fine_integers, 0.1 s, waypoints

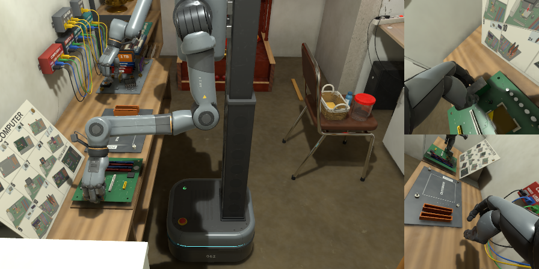R 452 -150 154, 0 0 -100, 50 87 0, 11, tips 17 27 124, 25 65 125, 6 44 75, -13 40 67. L 387 473 52, -1 -10 -100, -8 -99 10, 18, tips 16 -29 123, 25 -64 124, 6 -63 124, -13 -40 63. Base. Camera 34 1249 872, 1 -80 -60, -100 0 0
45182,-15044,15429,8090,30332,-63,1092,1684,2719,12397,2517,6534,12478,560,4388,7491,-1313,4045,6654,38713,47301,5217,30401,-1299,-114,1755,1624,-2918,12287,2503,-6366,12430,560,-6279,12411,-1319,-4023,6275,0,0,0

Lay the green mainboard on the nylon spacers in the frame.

45158,-15000,15472,8151,30299,-28,1178,1603,2676,12397,2496,6542,12476,560,4394,7440,-1319,4050,6605,38716,47284,5281,30474,-1177,32,317,2208,-7053,10131,2305,-4194,11542,560,-4158,11405,-1315,-4021,6144,-1,-1,-13
